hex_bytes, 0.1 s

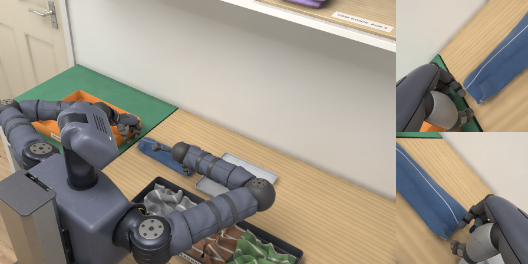R 18 1125 1197, 4 99 12, 30 -13 95, 12, tips 15 27 124, 15 66 125, 6 43 74, -10 40 66, -21 40 59. L -209 1125 1355, 9 99 9, -72 13 -68, 12, tips 15 -28 124, 15 -66 126, 7 -43 74, -10 -40 66, -21 -40 59. Camera 1183, 3 62 78, 100 -5 0

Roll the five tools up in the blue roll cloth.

7EF8337C7826815755DF98008008008008008008008008008008008008008008007FD7CD7C37D98108BBE0D800800800800800800800800800800800800800800800
